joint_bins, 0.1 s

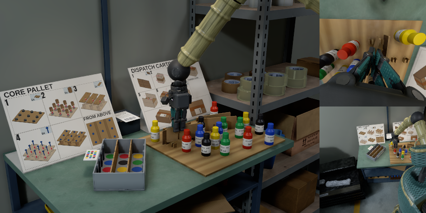R joints 127 13 2 93 -16 -35 -39, 797 -322 86, -1 0 -100, 69 -72 -1, 3. Torso joints 731. Base. Camera 368 1042 670, 33 -88 -33, -94 -35 0

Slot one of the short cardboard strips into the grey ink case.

128 128 128 128 128 127 128 0 128 128 128 128
